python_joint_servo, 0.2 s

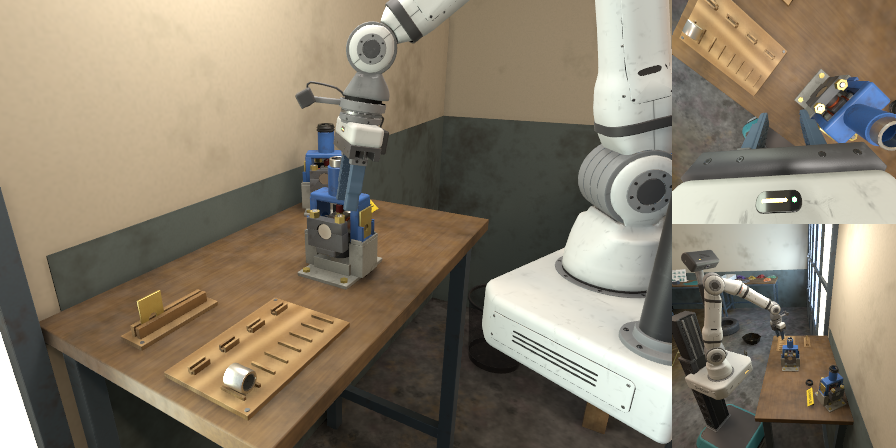R joints -53 7 121 3 43 -16, 318 352 182, 7 15 -99, 92 -40 0, 44. Torso joints 484. Base. Camera -253 770 407, 77 -53 -36, -57 -82 -2
arm.servo_j([-0.919, 0.115, 2.112, 0.056, 0.749, -0.282])
arm.gripper.move(0.044)
torso.move(0.484)
base.move(0.000, 0.000, 0.000)

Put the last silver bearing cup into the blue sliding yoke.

arm.servo_j([-0.985, 0.196, 2.006, 0.135, 0.803, -0.710])
